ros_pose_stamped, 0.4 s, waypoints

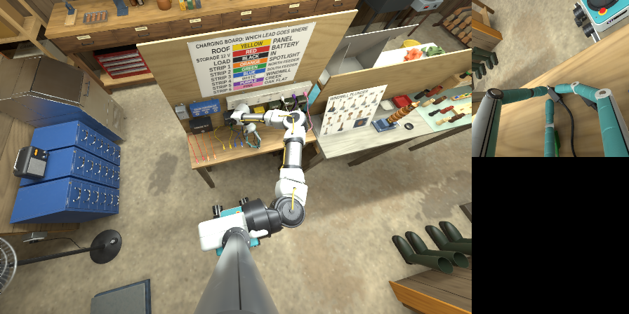R 491 -293 21, -50 -31 -81, 69 42 -59, 17, tips 0 -12 197, 14 7 199, -15 7 199. Base. Camera 40 -21 1050, 36 -9 -93, -24 -97 0
pose: {position: {x: 0.4912, y: -0.2928, z: 0.0214}, orientation: {x: -0.465, y: -0.829, z: 0.272, w: 0.151}}
gripper: {position: 0.0168}
thumb: {thumb_x: 0.0000, thumb_y: -0.0119, thumb_z: 0.1974}
index: {index_x: 0.0143, index_y: 0.0072, index_z: 0.1986}
middle: {middle_x: -0.0149, middle_y: 0.0072, middle_z: 0.1987}
base: {forward: 0.0000, left: 0.0000, turn_left: 0.000}

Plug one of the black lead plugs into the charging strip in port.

pose: {position: {x: 0.4909, y: -0.2925, z: 0.0392}, orientation: {x: -0.465, y: -0.829, z: 0.272, w: 0.151}}
gripper: {position: 0.0224}
thumb: {thumb_x: 0.0000, thumb_y: -0.0171, thumb_z: 0.1992}
index: {index_x: 0.0156, index_y: 0.0092, index_z: 0.2000}
middle: {middle_x: -0.0152, middle_y: 0.0089, middle_z: 0.1992}
